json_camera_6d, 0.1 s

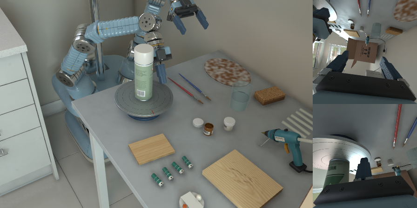R 25 -90 1225, 21 97 10, 92 -23 33, 0. L 148 -299 1248, 42 84 -34, 88 -29 38, 94. Camera 1559, 3 -77 -64
{"right": {"position": [0.025, -0.090, 1.225], "rotation": [-0.343, -0.020, 0.939, 0.915, -0.232, 0.330], "gripper": 0.000}, "left": {"position": [0.148, -0.299, 1.248], "rotation": [-0.220, 0.462, 0.859, 0.879, -0.289, 0.380], "gripper": 0.094}}

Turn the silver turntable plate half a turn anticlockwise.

{"right": {"position": [0.024, -0.084, 1.230], "rotation": [-0.341, -0.012, 0.940, 0.915, -0.232, 0.329], "gripper": 0.000}, "left": {"position": [0.148, -0.299, 1.248], "rotation": [-0.220, 0.462, 0.859, 0.879, -0.289, 0.380], "gripper": 0.094}}
